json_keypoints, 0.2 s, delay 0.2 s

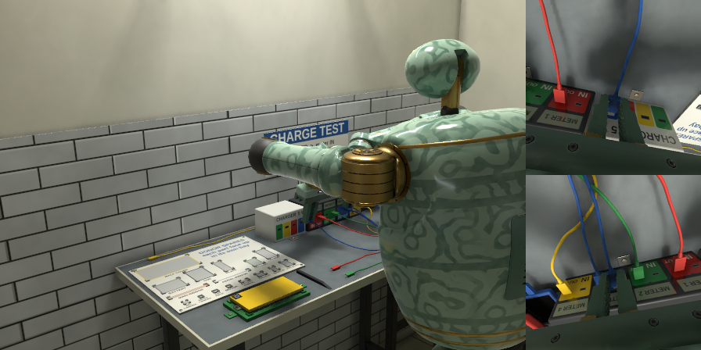R 600 -131 74, 26 3 -97, -12 99 0, 11. L 577 44 66, 26 3 -97, -13 99 0, 15. Base. Camera -650 896 604, 84 -48 -26, -50 -87 -3
{"right": {"points": [569.1, -134.5, 189.8, 601.8, -146.3, 73.9, 598.1, -115.8, 73.9]}, "left": {"points": [546.5, 40.2, 181.7, 574.8, 61.6, 65.8, 579.4, 27.2, 65.7]}, "base": [0.0, 0.0, 0.000]}

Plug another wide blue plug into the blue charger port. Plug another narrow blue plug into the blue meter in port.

{"right": {"points": [571.7, -135.0, 181.1, 603.8, -140.3, 65.2, 601.1, -120.5, 65.3]}, "left": {"points": [545.9, 40.1, 180.8, 575.2, 54.2, 64.8, 578.0, 34.4, 64.9]}, "base": [0.0, 0.1, 0.000]}
